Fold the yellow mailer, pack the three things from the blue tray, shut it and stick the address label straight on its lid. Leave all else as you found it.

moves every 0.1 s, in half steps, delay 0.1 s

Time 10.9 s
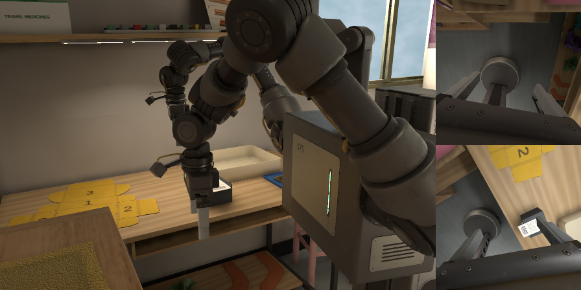C516 R464578541500600500480500598110e524499562 L488595425500600500480500598110e519491378

hold
R500496500 L500496500
R500490500e500490500 L500490500e500490500
R500478500e500478500 L500478498e498478500
R500468498e500466502 L500468498e498466500
R502458499e500460500 L502460500e500460500
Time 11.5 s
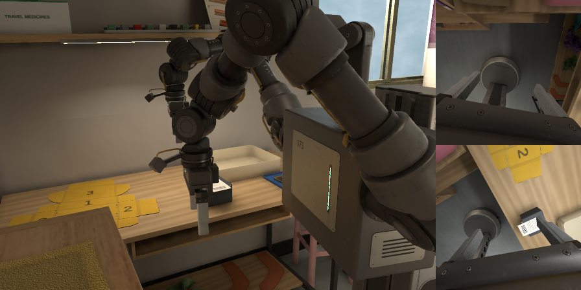C516 R464574541500600500480500598110e524495562 L488591425500600500480500598110e519487377

R502450500e502456499 L500452500e504456499
R500448500e503454497 L500448500e506454499
R500456500e500456498 L500454498e502458499
R500458500e500458500 L500458500e500458500
R500460500e500458500 L500460500e498460500
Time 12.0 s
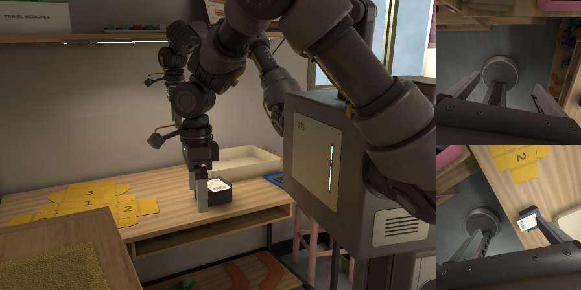C516 R464561541500600500480500598110e524483561 L488578425500600500480500598110e520475377

R500458500e500458500 L500458500e500458500
R500456498e500458500 L502456500e500458500
R500458498e500458500 L502460500e500458500
R500458500e500458500 L500460498e500458500
R500458500e500458500 L500458498e500458500
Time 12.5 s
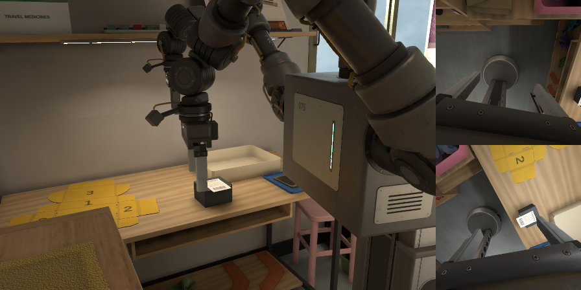C516 R464549541500600500480500598110e524472561 L488567425500600500480500598110e520464377

R500460500e500458502 L500458500e500458500
R500460500e500460502 L500460500e498460500
R500458500e500460500 L500460500e500460500
R500458498e500458500 L500458500e500458500
R502458499e500456500 L500458500e500458500
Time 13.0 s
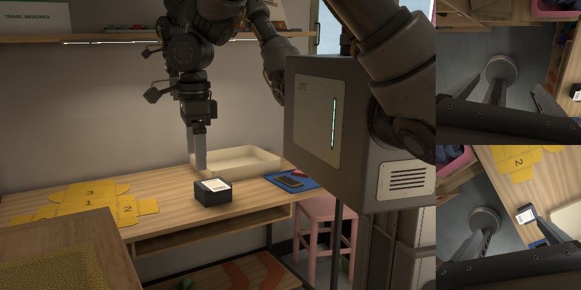C516 R464538541500600500480500598110e524461561 L488556425500600500480500598110e520453377

R500458500e500458500 L500458498e500458500
R500458500e500458500 L500458500e500458500
R500458500e500458500 L500458500e500458500
R500460500e500460502 L500462500e498460500
R500466500e497464503 L500468498e496462501
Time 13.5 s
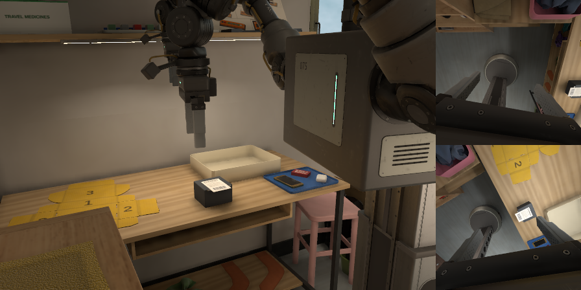C516 R464527541500600500480500598110e524449561 L488545425500600500480500598110e520442377

R500478498e497472505 L500476498e493470503
R500488500 L500488500e496484501
R500496500
hold
hold
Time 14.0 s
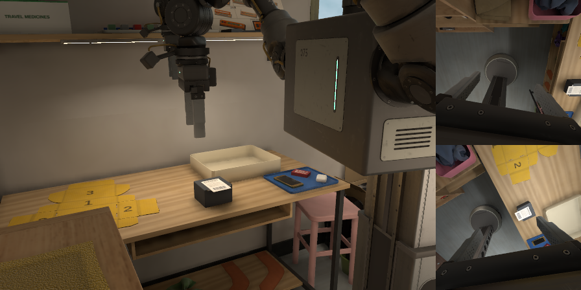C516 R464524541500600500480500598110e523446562 L488542425500600500480500598110e519438378

hold
hold
B501500497
B502500490
B504500480
R501500502 B507500469
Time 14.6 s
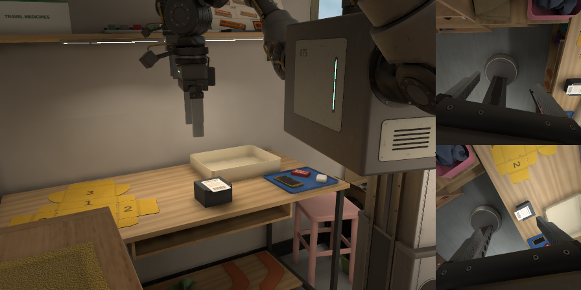C516 R466524543500600500482500598110e526446563 L487542427500600500482500598110e516438379

B509500459
L499500504 B511500450
B513499443
R501500502 B515499436
B516499430
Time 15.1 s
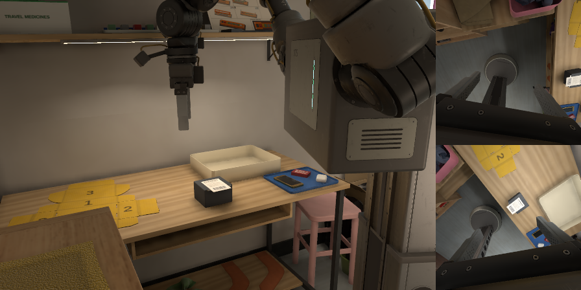C516 R483524564500600500501500600110e545446571 L480542446500600500502500600110e500438393

B517499425
B517499422
R502498500 L502498500 B518499418
B519499418
B519498418
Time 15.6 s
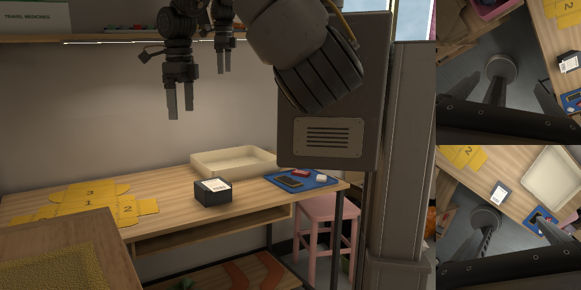C516 R514524587500600500530500595110e575446576 L477542475500600500530500595110e481438418

B518499419
B517499425
B516499428
B515499432
B514499440
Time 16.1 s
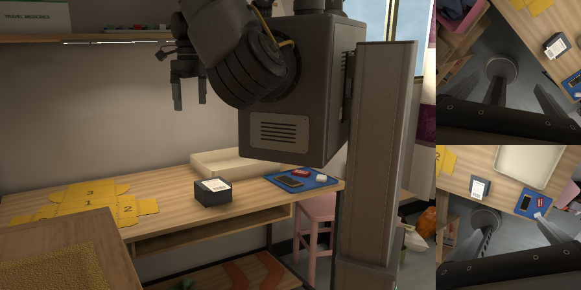C516 R548524600500600500555500583110e605446573 L482542502500600500555500583110e470438447

B512499447
R496500499 B510499456
L499500498 B508499466
B506499476
R499498498 B503500486
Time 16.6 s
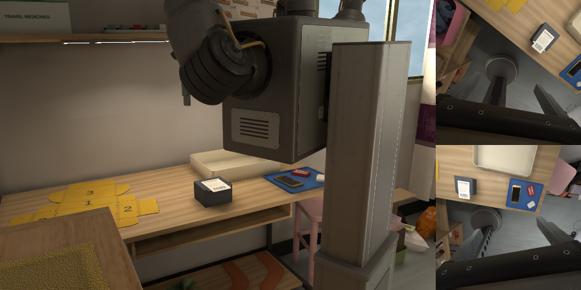C516 R568524603500600500567500574110e620446567 L488542517500600500567500574110e468438463

R497498497 L497500495
hold
hold
hold
hold
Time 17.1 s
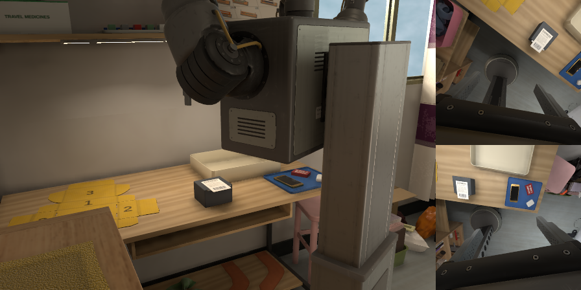C516 R569524603500600500568500573110e620446567 L488542517500600500568500573110e467438464

R503506497499500504493 L490502498498490501495
R502514490498498508487 L479504491495478503491
R502524482497498512500 L463506483490462506500
R502532476494498517481e555540502 L450510478486444507494
R497542469492498525500e573562505 L438512475483430510500
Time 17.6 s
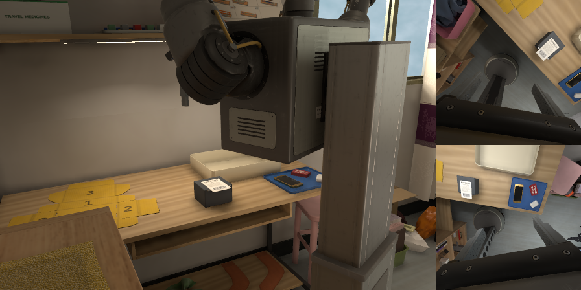C516 R569529600491600498567508574090e629452568 L481543514498600493546507589096e465439464

R491550459488498532493e586592512 L431514470481420512496
R484554453485500538500 L437514471483418512500
R475558449484502541493e586638512 L441514470482416514495
R463554448482502541500e566616501 L447514471482418514500
R451550447480502543495e548574487 L451516474484418515495
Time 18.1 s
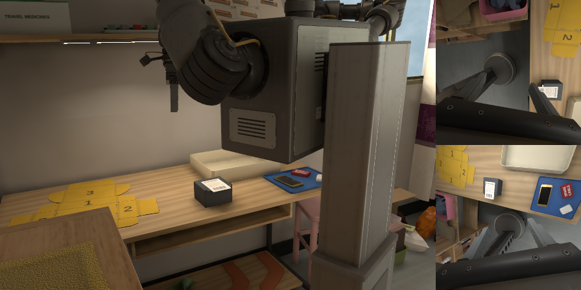C516 R564544587458590485559539571076e650482570 L465547506499597474471524593087e457445467

R438546451478504542500e532548487 L453518475486418517500
R431542453476506540495 L454520475486416517495
R425542460475506535500 L458522478485414519500e448548502
R423540468477506529495 L463524483483416519495e446552502
R420542473478504524500 L464528486483414519500e451548501
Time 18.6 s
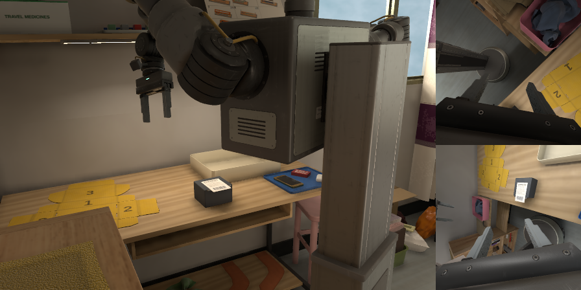C516 R545555575431566470543571556061e653496573 L453552500509593464412524540072e444456467

R419542479479504520496 L464530486483414521495
R421542479483502512500 L466532486483416521500
R423544480484500507496 L470534489485416521495
R423546480487498503500 L469536493483414521500
R424548482490498500497 L468540495483416521495
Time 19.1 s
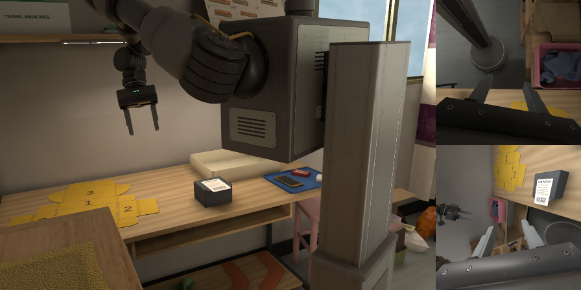C516 R524567569424552461535583543053e639521585 L444561497523590462408507461062e432469466

R424550480491498496500 L468544497483416521500
R425552478494496492496 L466546496481416520495
R427552477496494489500 L464548498481416520500e469548485
R428554475499494485496 L464552498481416520495e472540481
R430556474502492484500 L463554500481414520500
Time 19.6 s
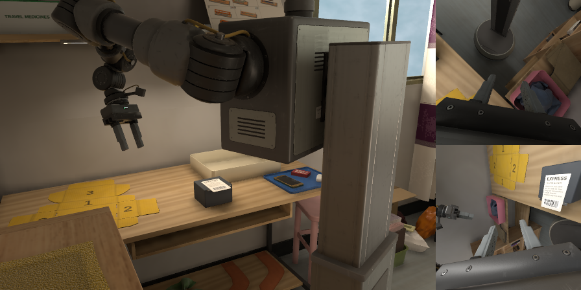C516 R504581564430556455540582540042e615543591 L435574496534589469463482409047e422483462

R432556474504492482496 L461556499481414520496
R433558472508490481500 L457558498481414518500
R435558471511490480496 L455558498482416516495
R435558469514490476500 L452562495482414516500
R439558469516488475496e375500498 L450562495482414516496
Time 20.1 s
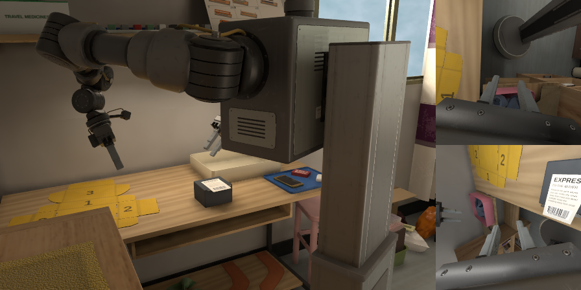C516 R487597556446570454549571550034e585551592 L424589496539590482541466416038e414499454

R439558469521486472500 L446562492482414516500
R443554472525486471500 L445562491482414514496
R447548473527488473500 L439562488485412513500
R454540477526488475500e381464472 L438562484487414513500
R463532481523490479500e396460472 L441556482487422513500
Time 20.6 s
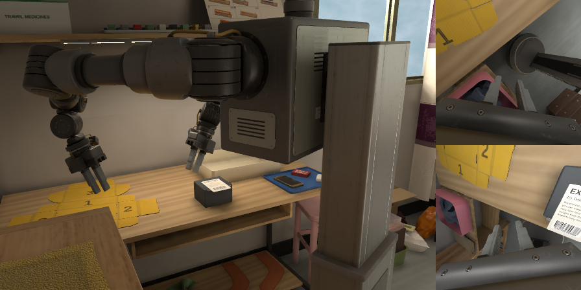C516 R472611548471589466556545569030e551547586 L408606493535594499591465478030e408515443

R472522487521492482500e414462472 L448546484489434510500
R482518490515494487500e436468477 L462532487492450506500
R487510495511496490500 L475522492495466505500
R494504499505498495500 L488510497497482503500
R500502498502498499500 L496504499
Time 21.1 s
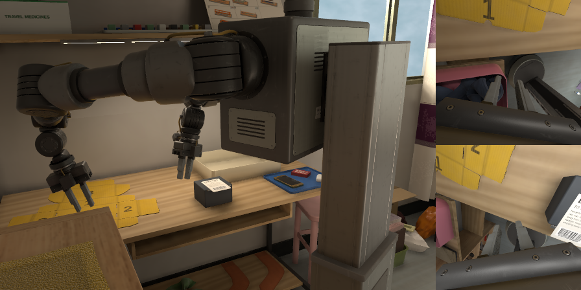C516 R466615546483596476557529577030e535540581 L399615490529596506593470520030e407522438

R502500500
L502498500
hold
B505500501
B515500502
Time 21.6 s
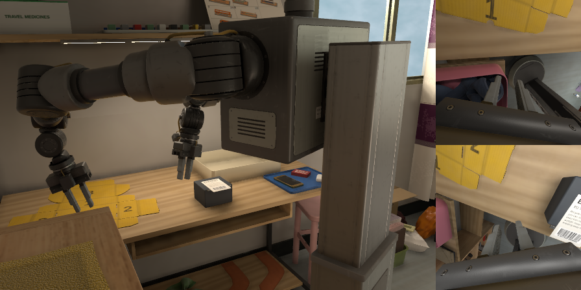C516 R466615546483596477556529577030e535540581 L399614490529596506593471520030e407522438

B527500504
L495504505500500500500 B538500506
L495506505 B548500507
B555500508
B559501510
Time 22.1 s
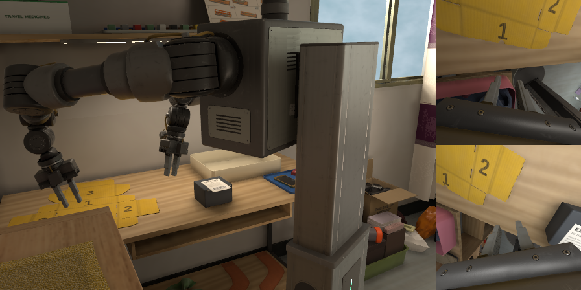C516 R448615559483596476555529578030e516540595 L382615501528596507593471522030e391522449

B562501511
B561501509
B557500507
B551500507
B543500506
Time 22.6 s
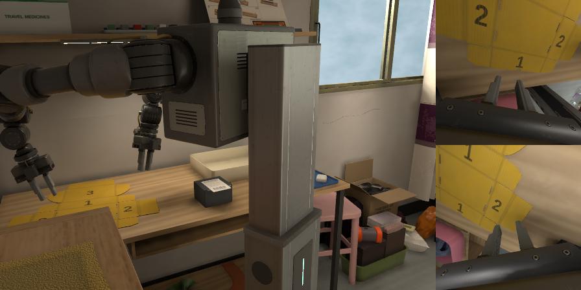C516 R421615577484596475552529580030e488540615 L356615517528596507592471525030e368522464

B533500506
B520500504
B508500502
hold
hold
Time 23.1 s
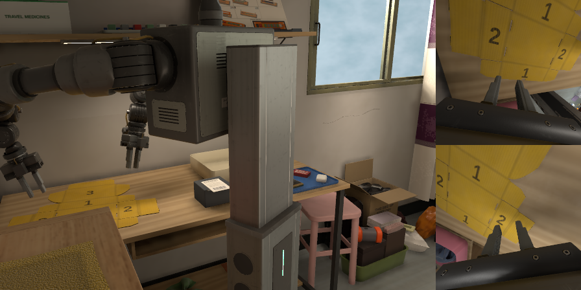C516 R413615581485596475551529581030e479540620 L349615520528596508592471526030e361522469

L502498500
hold
hold
hold
hold
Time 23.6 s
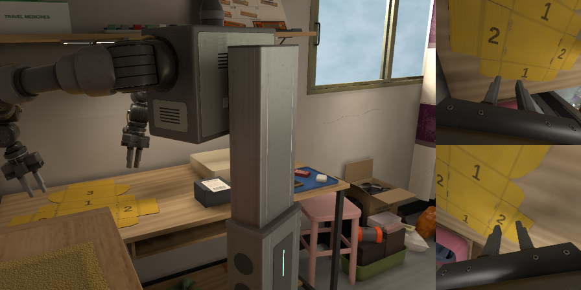C516 R413615581485596475551529581030e479540620 L349615521528596508592471526030e361522469

hold
hold
hold
R498514500502504499500 L493514496500500502500
R498528500503510497500 L483528492499500504500
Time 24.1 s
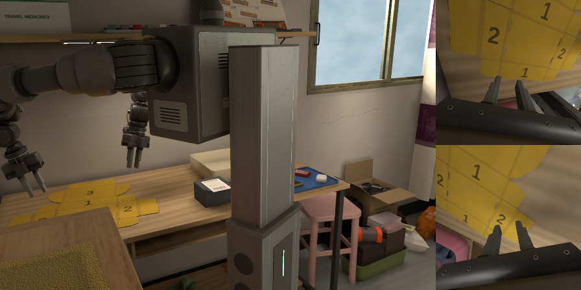C516 R413616582484596476552528580030e479540620 L348616520528596508592471526030e361522469

R496546499505514495500 L475546486498500508500
R494560501508518494500 L469560485498500510500
R494568501510522494500 L465568484498500510500
R496570499510524494500 L467572484497500512500
R498566501508522494500 L476568488497500512500
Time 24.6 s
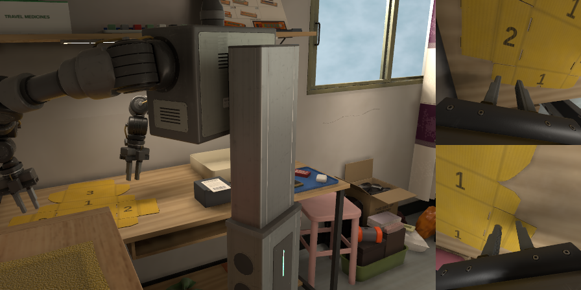C516 R412631581487598485567520572030e475548613 L340631516520598506594479527030e364532474

R500562502508522494500 L485564492498500510500
R500556500508520494500 L493556496498500510500
R498550501508518494500 L498550500498500510500
R498540501505514495500 L498540500498500508500
R498526501503510497500 L500528500499500506500
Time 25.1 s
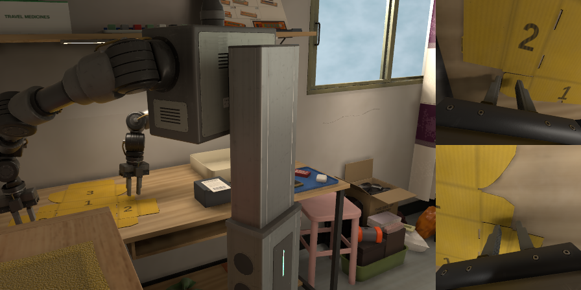C516 R411647582491599493580511559030e471555604 L338647515512599503596488527030e368542479

R500518500502506499500 L500518500
R500512498 L502512500500500502500
R500508500 L500508500
R500508500500500500500 L500508500
hold
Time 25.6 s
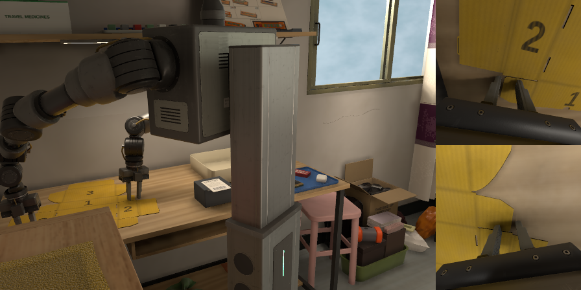C516 R411649582491599494581511558030e471557602 L338649515510599503596490527030e370544480

hold
R494506499 L506506501
R492506498 L514506503
R491504504 L526506504500498498500
R493504511 L536504504500494498500
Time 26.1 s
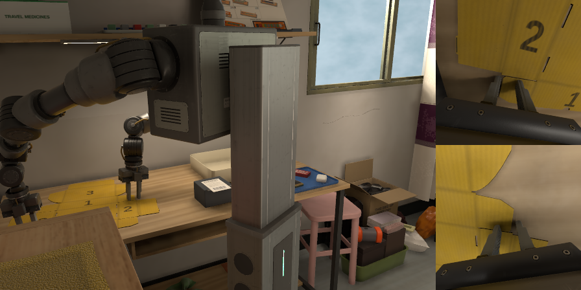C516 R411649582492600495581509558030e470556601 L340649516509600503596491527030e369543478

R499504520 L538504503500492498500
R506504528e510494517 L543504502501490496500
R509504533e512492519 L551504504501490496500
R514504536500498500500 L554504504501488496500e491498475
R516504539500494500500 L563504504499486496500
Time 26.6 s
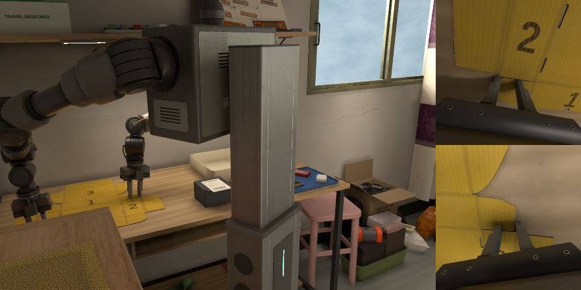C516 R412649587492599494581510558030e471555604 L350649516508600504593491536031e366542469

R518504539500492502500 L567504503501484496500
R518504539500492502500 L570504506501484496500
R518504539500490500500 L573504505501482494500
R517504541500490500500 L574504507501482496500
R515504540500490500500 L576504509501482496500
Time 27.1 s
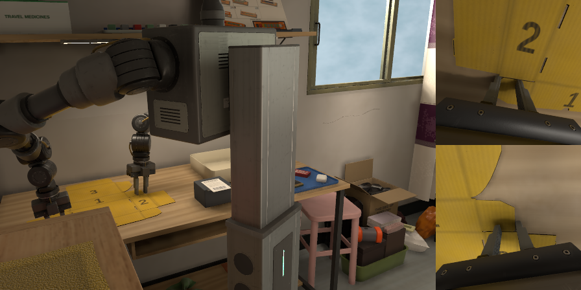C516 R416649597492599493576510564030e476554610 L366649516507600505586491550030e366544463

R515504540500490500500 L578504510501482496500
R516504539500490500500 L578504510501482496500
R516504537500492500500 L578504510501482496500
R515504534500492502500 L575504511501482496500
R513504532500492500500 L573504511501484496500e510518509
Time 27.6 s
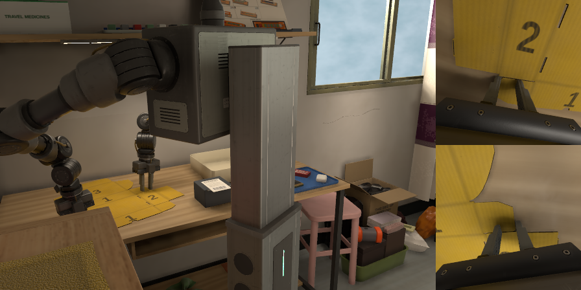C516 R420649606492599493571511570030e479552614 L385649518507600506577491564030e367549463

R514504530500492500500 L571504510501484496500e509516512
R512504527500492500500 L566504509501484496500
R509504525500492500500 L559504510501486496500
R500504518500494500500 L544504506501488496500
R489504512500494500500 L530504503501488496500
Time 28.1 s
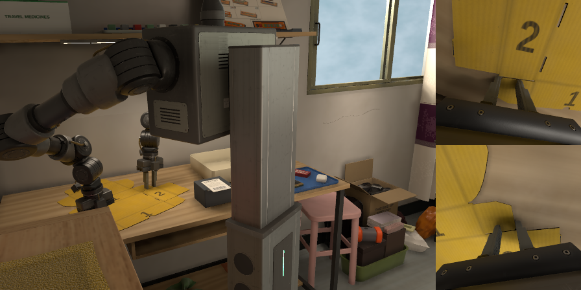C516 R422649612493599492566510575030e480551616 L400649520506600507568490573030e370553466

R484504509 L518504500500490498500
R483504504500496502500 L513504497500492498500
R490500506 L502502492
R498494508 L495500487
R514480501e519484525 L501500480
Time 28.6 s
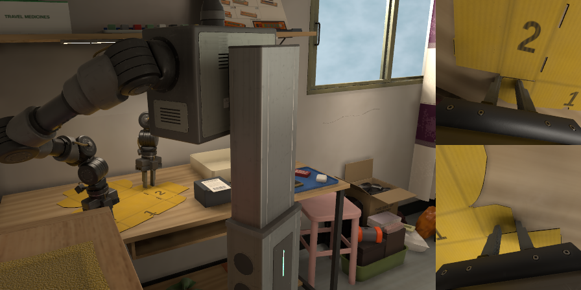C516 R421648614493599492564511576030e478550615 L402649519507599508563489577030e370554465

R527464488 L510500476
R549464464500498500500 L512500484
R573476441498496501500 L506500493
R589490426498496501500
R599500418498496501500e575520530
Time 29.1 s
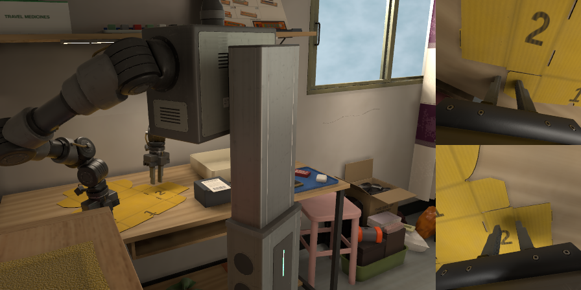C516 R436641603493599491562511578030e494550626 L403649516507599508563489577030e370555462

R600504414498496501500e567520522
R600504414496494501500
R579502432
R556502453
R528502476
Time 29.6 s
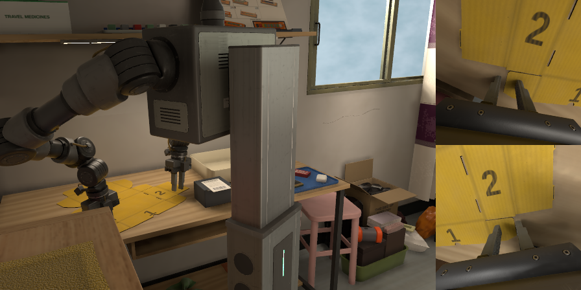C516 R458642584491599490559514579030e508555629 L403648516507599508563489577030e370555462

R508502492
hold
hold
R500520502502504499500
R499538504505508497500
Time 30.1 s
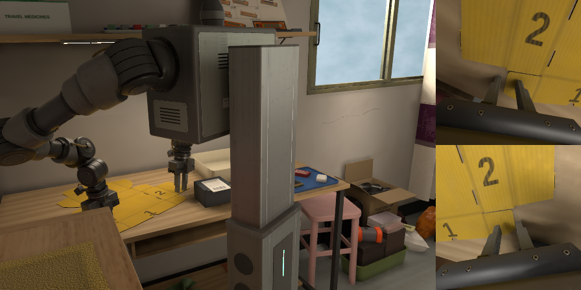C516 R459644584492599490560513579030e509556628 L403649516507599508563489577030e370555462

R500536502
R496520499502502499500 L502500500
R495510495 L507502506500498500500
R494504492 L514504509
R491504488 L516504512
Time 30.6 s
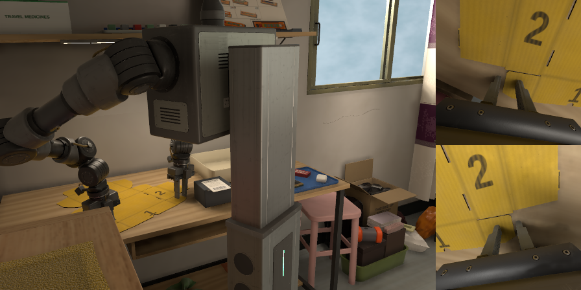C516 R459649583494600493563509577031e507559626 L404649517506599508563490577030e371555464

R489504487 L513502513
R491496488 L508496510
R490486489 L506486510
R489472487493500504500 L509472512505500495500
R486462482490500508500e505480513 L515462516510500492500
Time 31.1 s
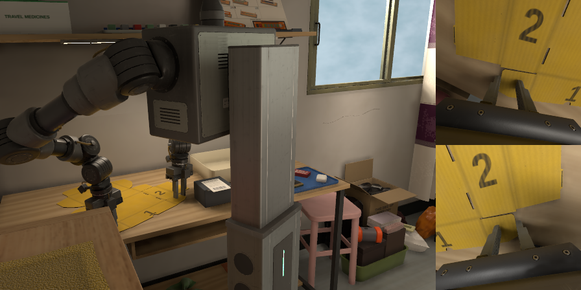C516 R457646582494600493563509577032e505558626 L405646518506600507563490577032e370554465

R481456475487500511500 L521456523513500489500
R475452467482500514500 L526452531518500486500
R466456459477500517500 L532458540523500483500e491488477
R462466452475500521500 L539466546525500479500
R457480447475500521500 L543480553525500479500
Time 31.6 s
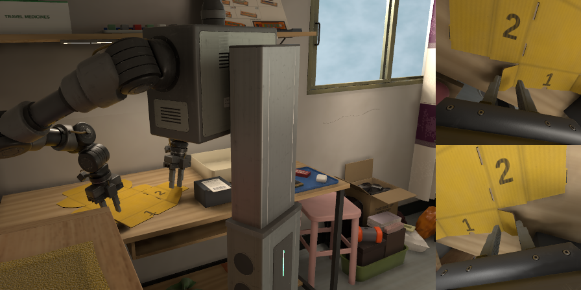C516 R453633576483597480561526575032e509554630 L410633524516597521560474575031e367549460

R457496447475500519500 L543496553523502479500
R457514447476500517500 L542514551519502480500
R461530454480500514500 L537530545516500483500
R468544462485500511500 L532544538513500487500
R467540466487500511500 L530540538513500489500
